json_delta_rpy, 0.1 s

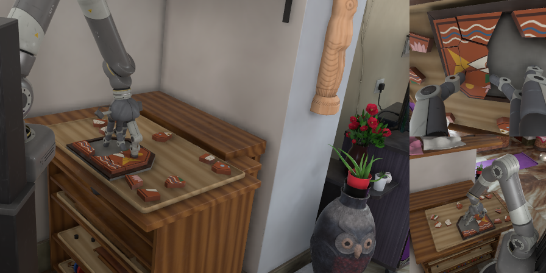R 401 -261 49, -10 -17 -98, 77 61 -18, 53, tips 0 -40 176, 30 111 168, 0 37 178, -30 110 168. Base. Camera -999 -486 706, 92 -2 -38, 3 -99 10

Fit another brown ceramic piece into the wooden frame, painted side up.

{"arm": {"position": {"x": -0.4, "y": -0.2, "z": 0.1}, "rotation": {"roll": -0.2, "pitch": 0.1, "yaw": 0.0}, "grip": 0.25}}
